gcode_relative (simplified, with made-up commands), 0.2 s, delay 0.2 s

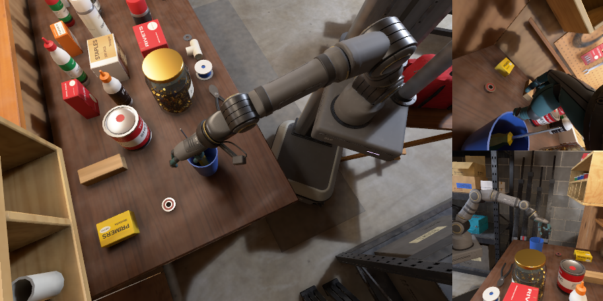R 490 -421 174, 11 -20 -97, 61 -76 22, 26, tips 12 12 105, 13 66 106, 5 37 62. Camera 620 -237 743, -32 -16 -93, -36 93 -4

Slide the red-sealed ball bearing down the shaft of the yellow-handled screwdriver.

G91 G1 X11.3 Y-3.8 Z-3.0 A1.9 B-5.0 C-6.5 S30.9
M100 (thumb) 0.0 -0.9 0.0
M100 (index) 0.0 1.6 0.0
